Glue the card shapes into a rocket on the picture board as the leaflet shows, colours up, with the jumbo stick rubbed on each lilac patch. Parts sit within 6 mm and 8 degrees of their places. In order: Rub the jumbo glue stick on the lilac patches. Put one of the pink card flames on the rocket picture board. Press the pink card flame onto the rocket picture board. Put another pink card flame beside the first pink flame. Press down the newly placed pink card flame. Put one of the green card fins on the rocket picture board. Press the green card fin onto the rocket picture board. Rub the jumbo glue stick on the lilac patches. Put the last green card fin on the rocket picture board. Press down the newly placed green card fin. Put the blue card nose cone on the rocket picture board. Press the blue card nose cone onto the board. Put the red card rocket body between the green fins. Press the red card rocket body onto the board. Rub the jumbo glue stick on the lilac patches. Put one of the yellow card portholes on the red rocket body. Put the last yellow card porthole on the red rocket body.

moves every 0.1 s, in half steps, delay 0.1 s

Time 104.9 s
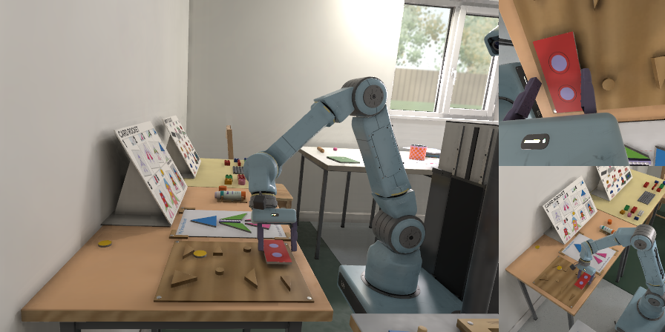C511 R514583426504586450400500492067e575490469

hold
hold
hold
hold
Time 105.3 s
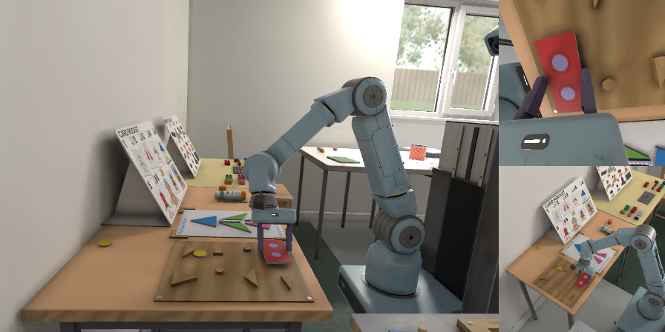C511 R514583426504586450400500492055e575490469

R500496500500500500493
R500488500500500500504
R499478504502502501500
R495468516502506501500
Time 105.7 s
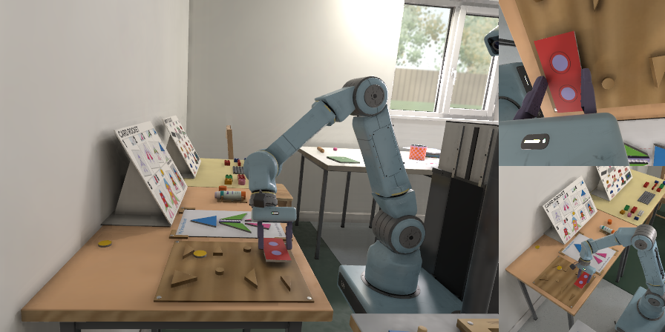C511 R514581426504586450400500493055e576490469

R484466536503522505500
R471470564508548512500
R464476584509568515500
R459482596507582513500
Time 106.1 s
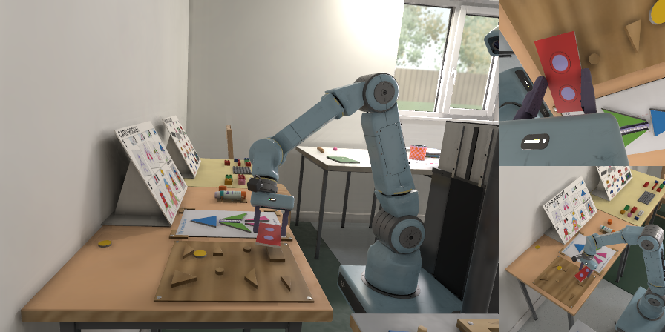C511 R509574436487588455402494518055e583487470

R457490601502588510500
R459494603497590507500
R459502608491592505500
R462506608488590503500
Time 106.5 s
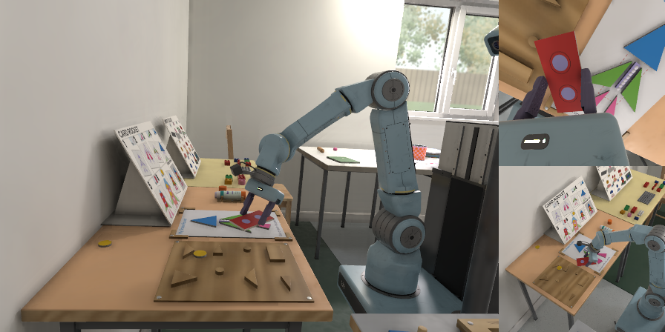C511 R500572458457587474433490574055e591485472

R465512605487584500500
R468516595488572496500
R475520572492550494500
R484522549497528495500
